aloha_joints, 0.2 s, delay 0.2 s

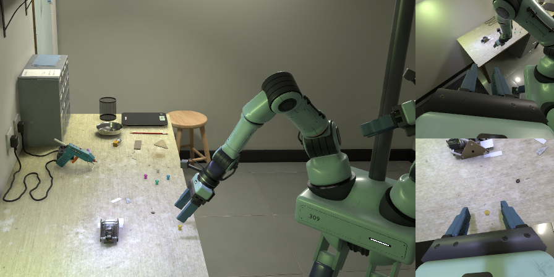R joints -20 45 -72 132 145 31 58, 302 -463 69, 40 -42 -82, -72 -70 1, 70. L joints -12 -21 0 117 36 61 77, 264 62 475, 25 -81 -52, -94 -7 -34, 34. Torso joints 327. Camera 1459 436 907, -76 -53 -37, -59 80 6
[-0.209, -0.369, -0.008, 2.040, 0.636, 1.065, 1.344, 0.36, -0.354, 0.790, -1.257, 2.306, 2.536, 0.540, 1.008, 0.74, 0.327]

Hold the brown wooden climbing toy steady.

[-0.209, -0.370, -0.009, 2.040, 0.636, 1.065, 1.344, 0.36, -0.278, 0.532, -1.123, 2.124, 2.056, 0.211, 1.013, 0.74, 0.327]
